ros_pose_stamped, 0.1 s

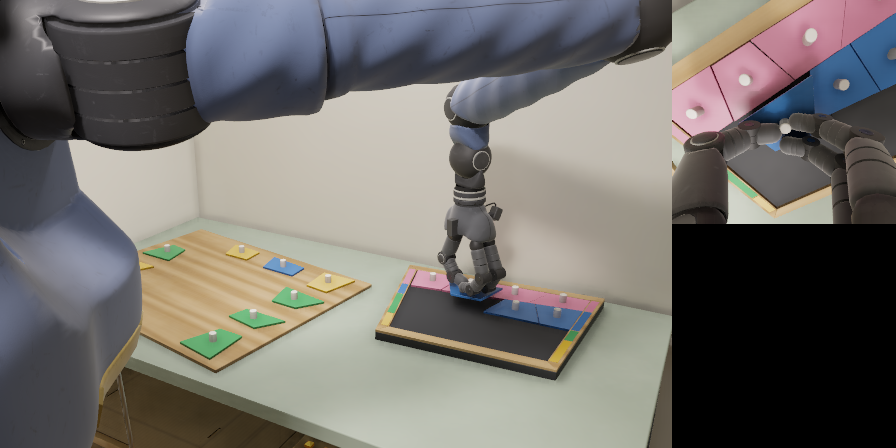R 682 -626 48, -3 -4 -100, -80 -60 5, 2, tips 0 -14 158, 15 15 161, -15 6 158. Base. Camera -516 -470 600, 94 8 -33, 8 -100 0
pose: {position: {x: 0.6824, y: -0.6261, z: 0.0482}, orientation: {x: 0.894, y: -0.448, z: -0.003, w: 0.025}}
gripper: {position: 0.0018}
thumb: {thumb_x: 0.0000, thumb_y: -0.0142, thumb_z: 0.1581}
index: {index_x: 0.0152, index_y: 0.0147, index_z: 0.1605}
middle: {middle_x: -0.0152, middle_y: 0.0056, middle_z: 0.1577}
base: {forward: 0.0000, left: 0.0000, turn_left: 0.000}

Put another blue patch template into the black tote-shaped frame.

pose: {position: {x: 0.6813, y: -0.6284, z: 0.0404}, orientation: {x: 0.894, y: -0.448, z: -0.002, w: 0.026}}
gripper: {position: 0.0000}
thumb: {thumb_x: 0.0000, thumb_y: -0.0104, thumb_z: 0.1556}
index: {index_x: 0.0152, index_y: 0.0075, index_z: 0.1571}
middle: {middle_x: -0.0152, middle_y: 0.0061, middle_z: 0.1575}
base: {forward: 0.0002, left: -0.0001, turn_left: 0.000}
